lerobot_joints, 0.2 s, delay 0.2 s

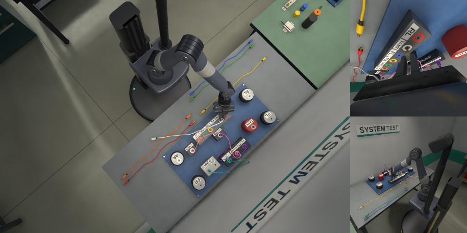R joints -21 32 100 -49 39 95, 532 68 95, 45 -33 -83, 60 80 1, 12. Torso joints 500. Base. Camera 466 -250 1370, -10 10 -99, 68 73 0
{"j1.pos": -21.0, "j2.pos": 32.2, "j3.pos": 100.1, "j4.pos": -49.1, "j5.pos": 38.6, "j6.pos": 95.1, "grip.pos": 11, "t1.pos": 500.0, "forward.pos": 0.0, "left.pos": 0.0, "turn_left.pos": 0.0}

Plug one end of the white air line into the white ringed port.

{"j1.pos": -21.1, "j2.pos": 33.9, "j3.pos": 100.5, "j4.pos": -51.2, "j5.pos": 37.4, "j6.pos": 97.8, "grip.pos": 0, "t1.pos": 499.9, "forward.pos": 0.0, "left.pos": 0.0, "turn_left.pos": 0.0}
